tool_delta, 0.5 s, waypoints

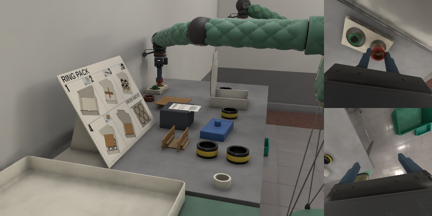R 487 208 2099, 0 100 0, 41 0 91, 110. L -11 391 1835, 0 100 0, 8 0 100, 39. Base. Camera 457, 0 29 96, 100 -1 0

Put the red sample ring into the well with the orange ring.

R500500500500500500500 L501499510500500500492 B500500500
